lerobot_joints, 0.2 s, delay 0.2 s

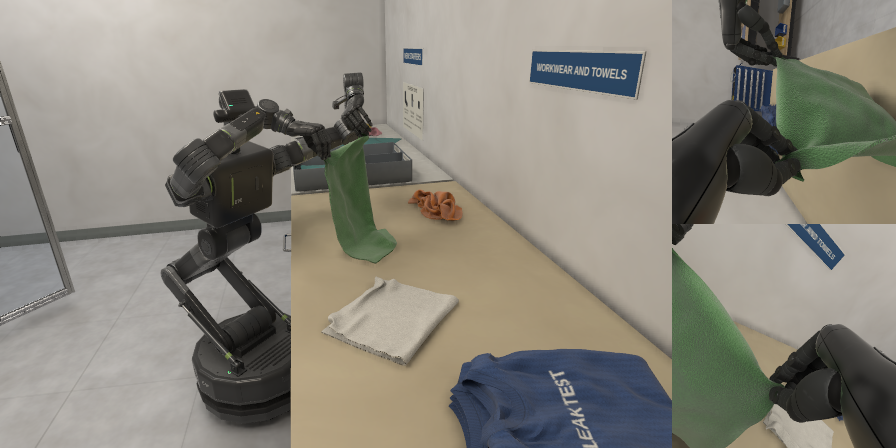R joints 129 23 -74 112 66 -84 72, 476 39 1134, 40 15 -90, 84 33 43, 0, tips 16 40 124, 22 53 127, 3 49 125, -13 47 122, -28 49 109. L joints 125 65 -64 101 115 -81 -46, 471 258 1159, 58 0 -81, -10 99 -7, 0, tips 20 -43 123, 23 -58 128, 2 -48 125, -12 -47 122, -28 -49 109. Torso joints 165. Base. Camera 1379 -1018 1458, -59 71 -37, 78 62 -6
{"right_j1.pos": 129.3, "right_j2.pos": 22.8, "right_j3.pos": -73.8, "right_j4.pos": 112.0, "right_j5.pos": 65.5, "right_j6.pos": -84.2, "right_j7.pos": 71.8, "right_grip.pos": 0, "right_thumb_x.pos": 16.1, "right_thumb_y.pos": 39.9, "right_thumb_z.pos": 124.1, "right_index_x.pos": 22.1, "right_index_y.pos": 53.4, "right_index_z.pos": 126.6, "right_middle_x.pos": 2.6, "right_middle_y.pos": 49.1, "right_middle_z.pos": 125.0, "right_ring_x.pos": -12.7, "right_ring_y.pos": 46.8, "right_ring_z.pos": 121.9, "right_little_x.pos": -27.9, "right_little_y.pos": 49.2, "right_little_z.pos": 109.3, "left_j1.pos": 125.3, "left_j2.pos": 64.7, "left_j3.pos": -64.1, "left_j4.pos": 100.9, "left_j5.pos": 115.0, "left_j6.pos": -80.9, "left_j7.pos": -46.5, "left_grip.pos": 0, "left_thumb_x.pos": 20.1, "left_thumb_y.pos": -43.2, "left_thumb_z.pos": 123.4, "left_index_x.pos": 22.9, "left_index_y.pos": -57.8, "left_index_z.pos": 127.7, "left_middle_x.pos": 2.0, "left_middle_y.pos": -47.7, "left_middle_z.pos": 125.4, "left_ring_x.pos": -12.2, "left_ring_y.pos": -46.5, "left_ring_z.pos": 121.9, "left_little_x.pos": -27.9, "left_little_y.pos": -48.8, "left_little_z.pos": 109.5, "t1.pos": 165.1, "forward.pos": 0.0, "left.pos": 0.0, "turn_left.pos": 0.0}

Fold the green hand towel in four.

{"right_j1.pos": 129.7, "right_j2.pos": 22.0, "right_j3.pos": -74.0, "right_j4.pos": 102.2, "right_j5.pos": 60.3, "right_j6.pos": -78.4, "right_j7.pos": 65.4, "right_grip.pos": 0, "right_thumb_x.pos": 19.5, "right_thumb_y.pos": 73.1, "right_thumb_z.pos": 106.6, "right_index_x.pos": 18.5, "right_index_y.pos": 29.1, "right_index_z.pos": 115.5, "right_middle_x.pos": 4.7, "right_middle_y.pos": 39.9, "right_middle_z.pos": 119.8, "right_ring_x.pos": -12.7, "right_ring_y.pos": 46.8, "right_ring_z.pos": 122.0, "right_little_x.pos": -27.8, "right_little_y.pos": 49.2, "right_little_z.pos": 109.3, "left_j1.pos": 126.2, "left_j2.pos": 56.9, "left_j3.pos": -62.6, "left_j4.pos": 89.6, "left_j5.pos": 110.1, "left_j6.pos": -80.7, "left_j7.pos": -63.0, "left_grip.pos": 0, "left_thumb_x.pos": 19.5, "left_thumb_y.pos": -73.9, "left_thumb_z.pos": 107.0, "left_index_x.pos": 19.0, "left_index_y.pos": -30.0, "left_index_z.pos": 115.4, "left_middle_x.pos": 4.5, "left_middle_y.pos": -39.0, "left_middle_z.pos": 120.6, "left_ring_x.pos": -12.2, "left_ring_y.pos": -47.2, "left_ring_z.pos": 122.0, "left_little_x.pos": -27.8, "left_little_y.pos": -49.2, "left_little_z.pos": 109.5, "t1.pos": 165.4, "forward.pos": -0.1, "left.pos": 0.1, "turn_left.pos": 0.0}
